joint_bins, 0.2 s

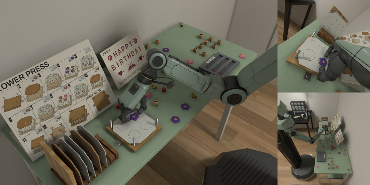R joints -43 29 91 25 -91 -41, 473 496 23, 5 2 -100, 0 100 2, 26, tips 22 25 129, 22 87 131, 8 53 85, -14 49 75. Torso joints 535. Base. Camera -67 930 823, 55 -47 -69, -66 -75 -1

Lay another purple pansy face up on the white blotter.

128 128 128 128 127 128 60 128 128 128 128 128 128 128 129 128 128 128 129 128 128 128 128
